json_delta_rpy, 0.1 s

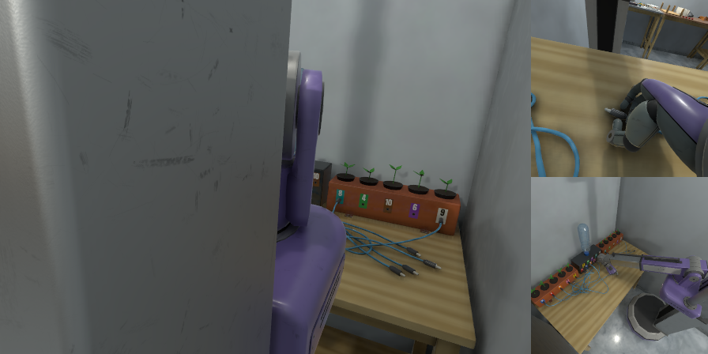R 581 109 -3, -6 -44 -90, -95 30 -8, 7, tips 17 28 104, 18 65 103, 7 36 86, -9 32 79, -18 32 71. Base. Camera -294 -174 444, 89 35 -30, 38 -92 5

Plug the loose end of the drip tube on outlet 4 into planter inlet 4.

{"arm": {"thumb": {"thumb_x": 0.8, "thumb_y": 1.8, "thumb_z": -0.7}, "index": {"index_x": 0.9, "index_y": -1.4, "index_z": 0.3}}}
